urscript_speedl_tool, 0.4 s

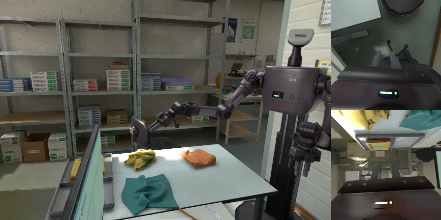R -80 411 1173, -79 55 -27, 35 3 -94, 26. L 623 499 851, 0 100 0, 100 0 -6, 26. Base. Camera 662, 0 24 97, 100 -2 0

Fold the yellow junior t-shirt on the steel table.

speedl(in_tool([0.077, -0.068, 0.005, 0.11, 0.17, 0.17]), a=5) # right
rq_move(195) # right
speedl(in_tool([0.000, 0.000, 0.000, 0.00, 0.00, 0.00]), a=5) # left
rq_move(194) # left
set_base([0.000, 0.000, 0.000])
